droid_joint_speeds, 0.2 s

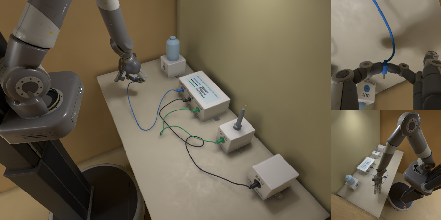R joints -34 38 16 127 -45 2 -61, 347 385 93, 7 28 -96, -87 48 8, 6, tips 0 -18 157, 30 102 174, 0 12 160, -30 95 176. Torso joints 892. Base. Camera 441 -551 816, 5 69 -72, 99 -11 -3

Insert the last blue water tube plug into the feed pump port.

[-0.53, 0.13, -0.25, -0.44, 0.38, 0.28, 0.49, 1.00, 0.000, 0.000, 0.000, 0.000, 0.000, 0.000, 0.000, 0.000, 0.000, 0.000, 0.000, 0.000, 0.000, 0.000, 0.000, 0.00]
